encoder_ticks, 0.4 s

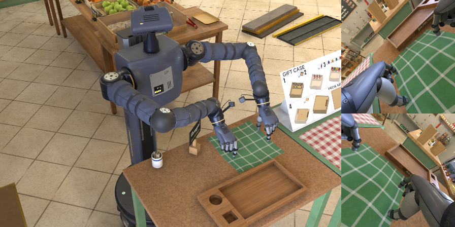R joints 92 0 -108 101 53 -84 113, 468 99 28, 0 0 -100, 100 -7 0, 47, tips 15 4 124, 15 89 125, 7 44 74, -10 40 67, -21 39 60. L joints 49 74 -60 117 59 -53 29, 501 306 28, 0 0 -100, -95 30 0, 47, tips 15 -4 124, 15 -89 126, 6 -44 74, -10 -40 66, -21 -40 59. Torso joints 651. Base. Camera 1248 -795 1169, -63 47 -62, 61 79 -3
3094,2043,824,3194,2647,1087,3328,47,15,4,124,15,89,125,7,44,74,-10,40,67,-21,39,60,2603,2888,1370,3377,2722,1446,2381,47,15,-4,124,15,-89,126,6,-44,74,-10,-40,66,-21,-40,59,651,0,0,2048

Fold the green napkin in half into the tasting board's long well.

3082,2042,815,3190,2633,1092,3333,47,15,4,124,15,89,125,7,44,74,-10,40,67,-21,39,60,2591,2882,1364,3371,2705,1458,2386,47,15,-4,124,15,-89,126,6,-44,74,-9,-40,66,-21,-40,59,651,0,0,2048
